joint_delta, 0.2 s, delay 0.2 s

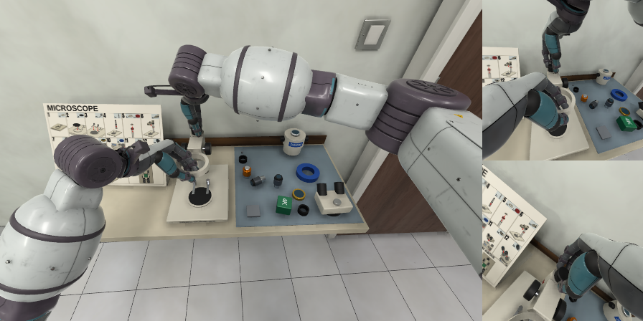R joints 115 18 -84 92 50 -79 68, 820 118 963, 1 0 -100, 99 12 1, 24, tips 14 34 152, 35 77 154, 9 80 154. L joints 48 30 -11 129 45 -83 50, 646 121 921, 1 -58 -82, -100 -2 0, 6, tips 21 -47 153, 34 -73 154, 9 -73 155. Torso joints 396. Base. Head -3 43. Camera 232 -4 1352, 73 -4 -68, -5 -100 0

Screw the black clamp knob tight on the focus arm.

R501499500498501493506502t499499500i500501500m500502500 L500499499500499500500503t500501500i500498500m500499500 B500500500
